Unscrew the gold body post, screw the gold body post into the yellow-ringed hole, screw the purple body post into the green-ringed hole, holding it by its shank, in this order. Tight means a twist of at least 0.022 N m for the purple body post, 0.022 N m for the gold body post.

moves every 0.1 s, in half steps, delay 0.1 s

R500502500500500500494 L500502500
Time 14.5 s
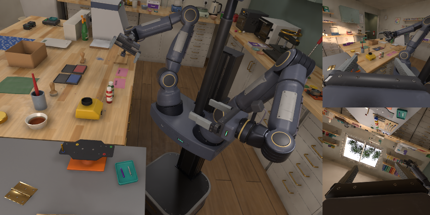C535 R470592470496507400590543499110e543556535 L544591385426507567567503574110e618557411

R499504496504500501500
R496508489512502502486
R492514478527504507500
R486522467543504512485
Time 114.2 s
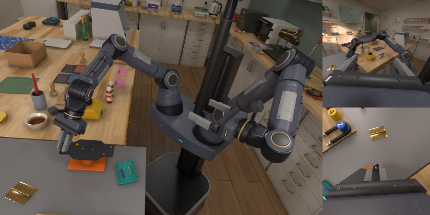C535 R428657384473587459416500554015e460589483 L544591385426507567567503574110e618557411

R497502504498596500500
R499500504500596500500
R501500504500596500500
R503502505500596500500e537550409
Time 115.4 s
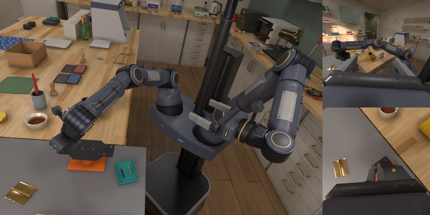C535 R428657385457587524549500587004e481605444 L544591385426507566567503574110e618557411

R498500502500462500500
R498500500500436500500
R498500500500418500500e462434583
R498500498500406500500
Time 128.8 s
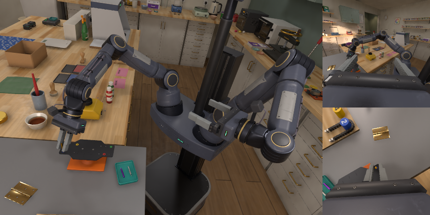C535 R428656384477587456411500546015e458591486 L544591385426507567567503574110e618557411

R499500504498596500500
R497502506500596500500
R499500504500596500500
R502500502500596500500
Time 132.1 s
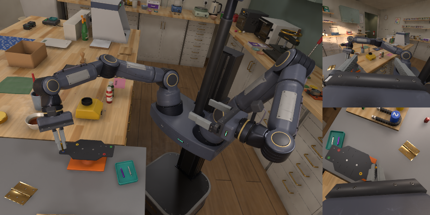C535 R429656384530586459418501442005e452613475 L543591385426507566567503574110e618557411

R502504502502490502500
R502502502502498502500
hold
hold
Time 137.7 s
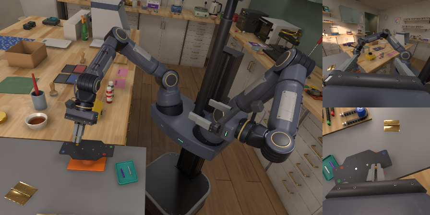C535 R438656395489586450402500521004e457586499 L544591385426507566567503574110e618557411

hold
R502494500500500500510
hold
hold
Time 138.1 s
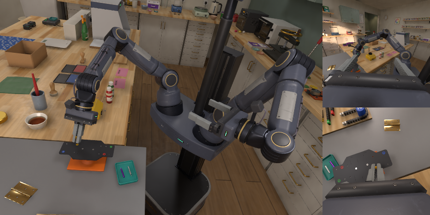C535 R438656395489586451402500521005e457586498 L543591385426507566567503574110e618557411

hold
R500504502504490499500
R502504502514474499500
R502504502524456500500
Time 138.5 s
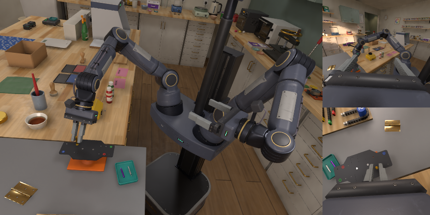C535 R438655395491587451402500518015e457587498 L544591385426507566567503574110e618557411

R502504502536436503500
R504504503542424506500
R504504503543418512500
R501504504537420519500
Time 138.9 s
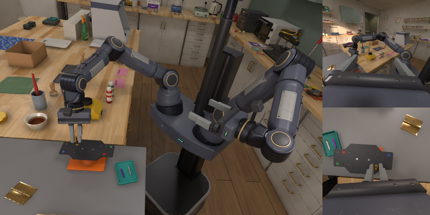C535 R438656395505595470402499481015e455595486 L544591385426507566567503574110e618557411

R501504504531420522500
R501502504521420518500e516514458
R500502502508418510500
R500502502501418504500
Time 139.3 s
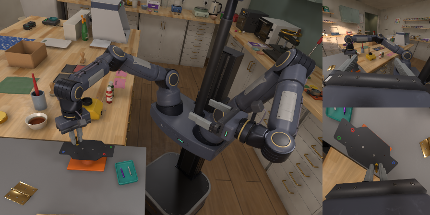C535 R438656395501600499436500423015e459599471 L544591385426507566567503574110e618557411

R500502502500420502500
R502502502500420500500
R502502502500420500500
R500502500500420500500
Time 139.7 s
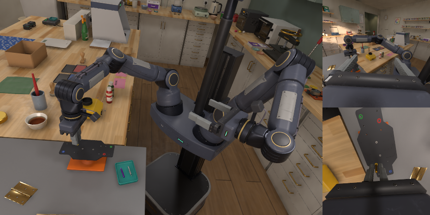C535 R438657395500600500492500400015e459601471 L544591385426507566567503574110e618557411

R500502500500418500500e494516501
R502502500500428500500
R502502502500444500500
R502500502500466500485
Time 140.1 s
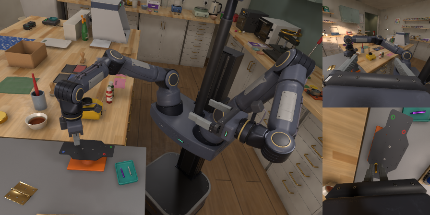C535 R438657395500600500548500412015e458603471 L544591385426507566567503574110e618557411

R500500502500484500500
R500502502
hold
hold
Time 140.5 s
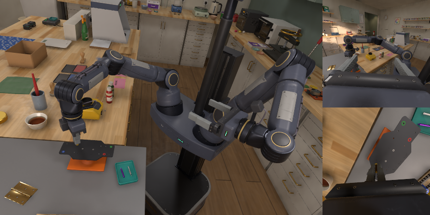C535 R438657395500600501562500422005e458603471 L544591385426507566567503574110e618557411

hold
R502502502498514500500
R502502502498538500500
R502502500500568500500
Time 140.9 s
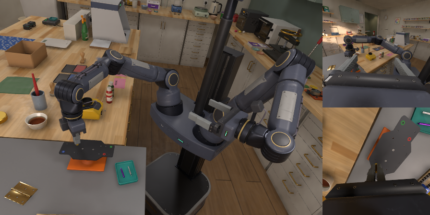C535 R438657395500600500559500419005e457603471 L544591385426507566567503574110e618557411

R502502500502596500500
R502502500500610500500e504494499
R502502502500616500500
R502502502500616500500
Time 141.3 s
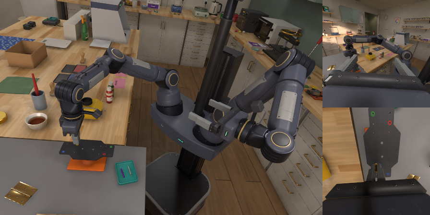C535 R438657395500600500496500400005e458601471 L544591385426507566567503574110e618557411

R502502502500618500500
R502502502500618500500e504492499
R502502502500620500500
R502502502500616500500
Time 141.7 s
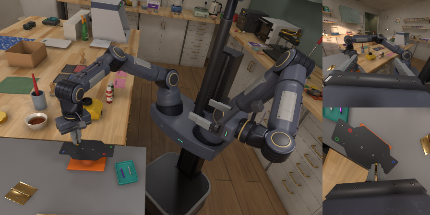C535 R438657395500600500420500440005e460599471 L544591385426507566567503574110e618557411

R502502502500620500500
R502502502500616498500e507492495
R502502502500618498500
R502502502500620500500
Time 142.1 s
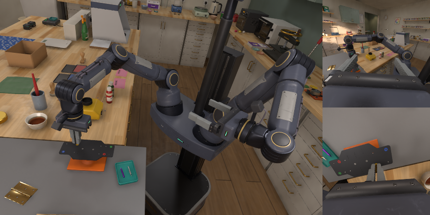C535 R438657395499600500401499513005e462596470 L544591385426507566567503574110e618557411

R502502502500618500500e507492497
R502502502500618500500
R502502502500620498500
R502502502500618500500
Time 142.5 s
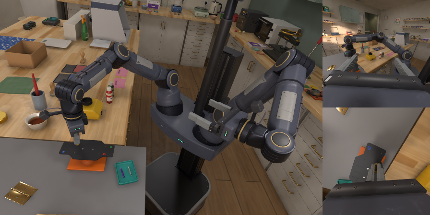C535 R438657395500600500457500590005e464594469 L544591385426507566567503574110e618557411

R502502500500618500500
R502502500500620500500e507494497
R502502500498618500500
R502502502498618500500
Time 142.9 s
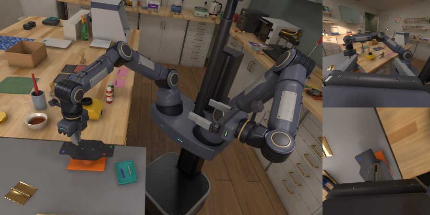C535 R438657395500600501543500590005e466591468 L544591385426507566567503574110e618557411

R502502500500616500500
R502502500500620500500
R502502500500620500500
R502502500498600500500e509494498
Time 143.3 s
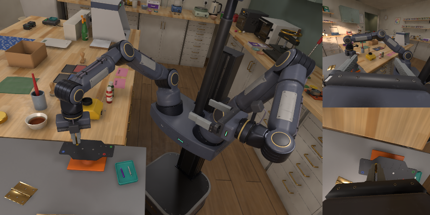C535 R438657396500600500597500523005e469589467 L544591385426507566567503574110e618557411

R502502500500564500500
R502502500500538500500e518488489
R502504500500530500510e545474474
R502502500500520500500e545480474
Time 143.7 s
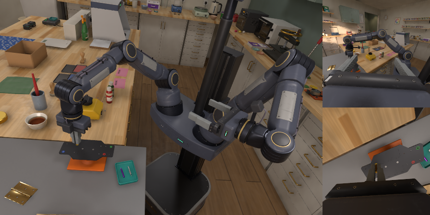C535 R438657396500600500595500469005e472587465 L544591385426507566567503574110e618557411

R502502500500510500500
hold
hold
hold
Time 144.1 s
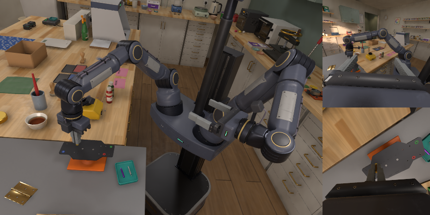C535 R438657396500600500591500460005e478584461 L544591385426507566567503574110e618557411

hold
hold
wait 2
R500500502500474500500
R500500502500446500500
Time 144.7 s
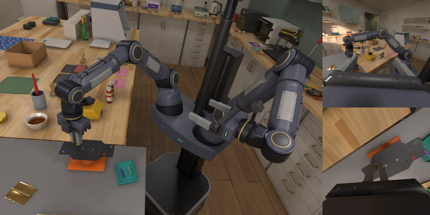C535 R438657395500600500592500460015e478584461 L544591385426507566567503574110e618557411

R500500502500418500500
R500500502500394500500
R502502502498384500500
R502502502498380500500
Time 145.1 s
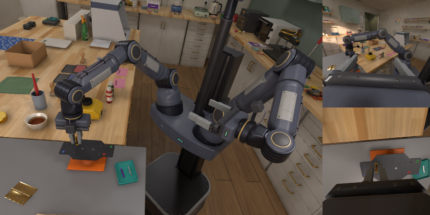C535 R438657395500600501599500517015e476585462 L544591385426507566567503574110e618557411

R499500504500382502500
R500500502500382502500
R502502502500382500500
R502502502502382500500e480514509
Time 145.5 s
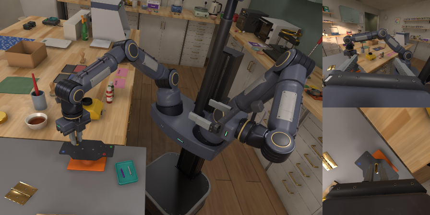C535 R438657395500600500549501587015e473586465 L544591385426507566567503574110e618557411

R502500502500382500500
R500502502500384500500
R502502502500382500500
R502502500500380500500
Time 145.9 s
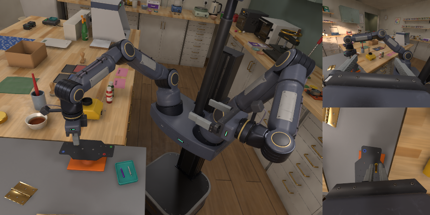C535 R438657396500600500463500593015e469589467 L544591385426507566567503574110e618557411

R500500502500384500500
R500500502500384500500
R502500502500382502500
R502502502500382502500e484514507
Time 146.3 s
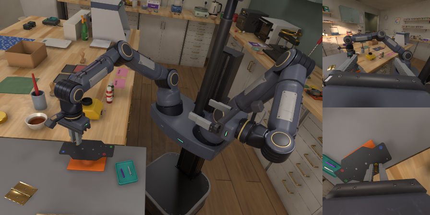C535 R438657395500600500404500529015e467591468 L544591385426507566567503574110e618557411

R500502502500382500500
R500502500500382500500
R502500500500384500500
R502500502500382502500
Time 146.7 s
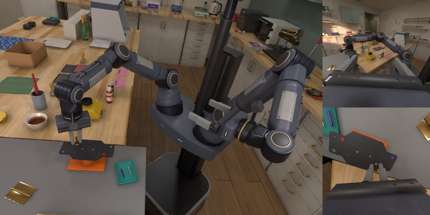C535 R438657395500600500417500444015e464594469 L544591385426507566567503574110e618557411

R502502502500380502500
R502500502500382500500e487516504
R500500502500382500500
R500502502500386500500
